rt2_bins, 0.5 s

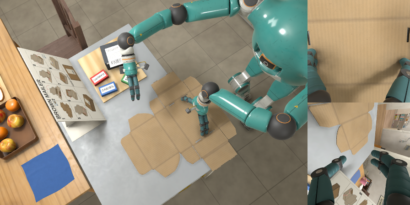R 752 -187 935, 36 70 -61, 9 63 77, 59, tips 0 -39 146, 12 37 146, -12 37 146. L 564 4 781, 31 0 -95, -8 -100 -2, 126, tips 0 100 128, 12 -98 131, -12 -100 130. Base. Camera 850 293 2018, -13 -34 -93, -84 54 -8

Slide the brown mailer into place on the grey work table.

0 138 127 102 130 130 126 134 128 128 128 128 128 128 128 128 128 121 128 129 127 127 130 0 128 127 128 128 128 128 128 129 128 128 128 128
